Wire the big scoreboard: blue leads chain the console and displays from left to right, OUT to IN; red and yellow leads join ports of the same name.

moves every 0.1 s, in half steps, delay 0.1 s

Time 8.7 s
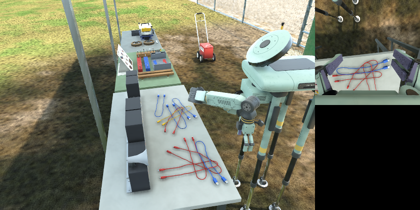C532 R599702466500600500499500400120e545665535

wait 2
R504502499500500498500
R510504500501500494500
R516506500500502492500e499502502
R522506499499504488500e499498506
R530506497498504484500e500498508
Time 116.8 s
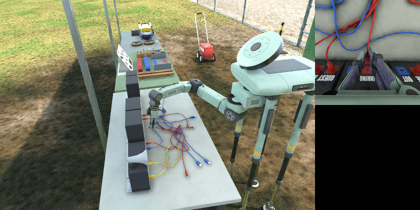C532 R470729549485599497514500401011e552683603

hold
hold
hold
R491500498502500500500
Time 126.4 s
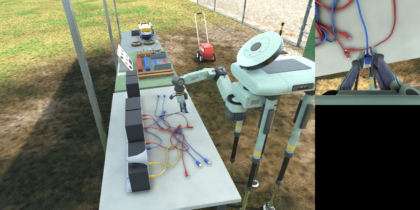C532 R528721580515599497520500598015e600668620

R444500464500560502500
R446500457499560502500
R447498451500562500500e450508489
R452498446500562500500e450512489
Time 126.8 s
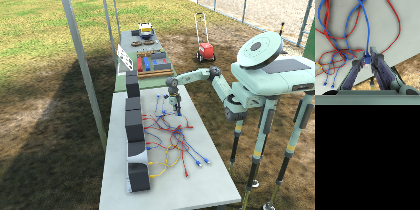C532 R515721573512599491560500580015e589668617

R455500441500560500500e451520491
R459500434500560502500e452512487
R460500429500560502500e449516486
R464500426498560500500
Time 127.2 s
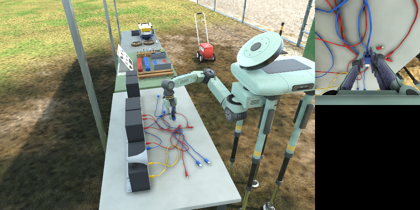C532 R506721560507599487589500546015e578671615

R465500424498562500500e453502476
R469500421500562500500e453500474
R472500416500562500500e446508472
R473500412500562500500e444504466
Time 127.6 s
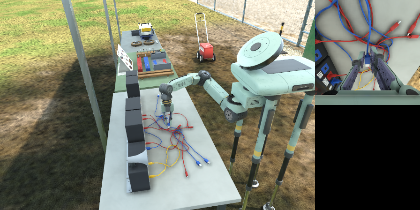C532 R498721544501599485600500503015e568672610

R476500409498562500500e444506462
R478500409498560500500e444502456
R481502406500560500500e441504451
R484502401500560500500e438500441
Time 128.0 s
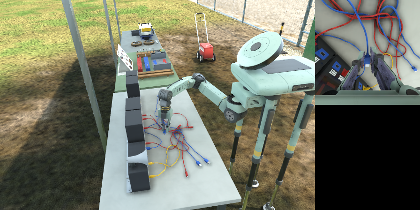C532 R493721525494599486591500459015e555672601

R486502399500560502500e436504433
R489502396500560502500e439502426
R490502391498562500500e442494415
R487504396498560500500e444506413
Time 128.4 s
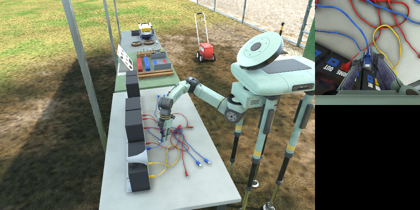C532 R490721506489599490570500428015e541673587

R482510408498556500500e450510413
R471522423498550500500
R462528437500542502500
R462530462500530502500
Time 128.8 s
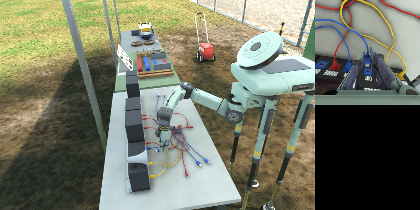C532 R486723483486599495530500405015e531673568

R465528482499520502500
R479518497498510500500
hold
hold
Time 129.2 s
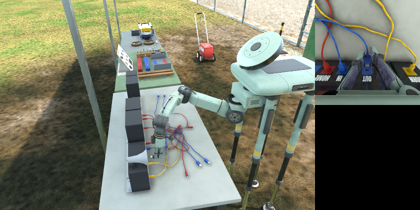C532 R479729477485599498514500401015e527676560

hold
R492500500
R485500497
R481500496
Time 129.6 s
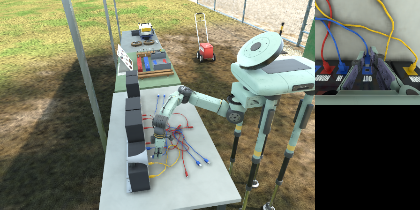C532 R479729478485599498514500401015e527676560

R481500498
R483500498
R485500497500500502500e500494492
R485500497
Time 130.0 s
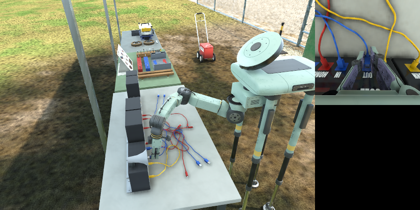C532 R475729477485599498514500401015e526677558

R485498497499500504500
R483498498
R483498498
R479498497499500504500
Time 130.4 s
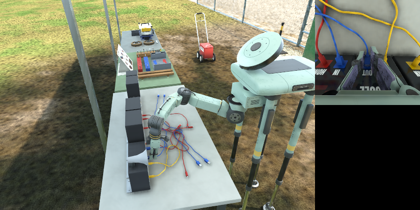C532 R473729477484599498514500401015e526676556

R477498497
hold
R481498498498500507500
hold
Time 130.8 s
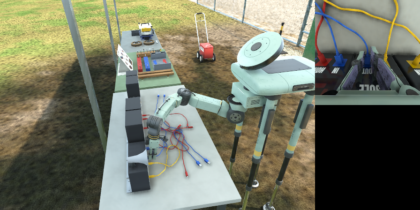C532 R471729476485599498515500401015e526677555

hold
R492498500499500504500
R500498502499500502511
R502498501500500500500
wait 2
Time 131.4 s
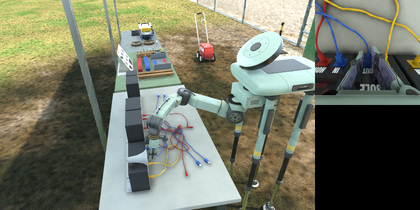C532 R471729477485599498514500401022e526677556

R502498501
R508484506499506502500
R516468517500516500500
R519462545500532500500e520466532
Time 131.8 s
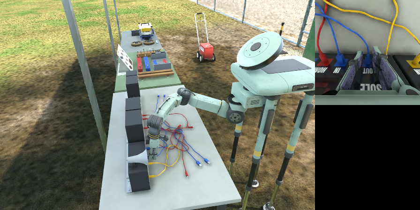C532 R472728477484599498513500401026e526676556

R518468574500546500500e529464553
R513482596500556500500e530478565
R509494605500560498500e523510571
R508498609500560498500
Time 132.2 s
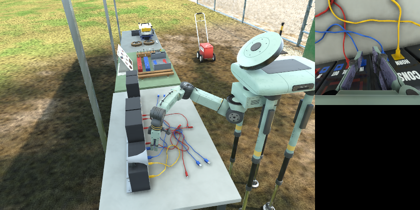C532 R476721491484599503482500402026e532670567

R507500614500562498500
R506500612500560498500
R508502611501560498500e541490558
R506502612502562500500e544486553
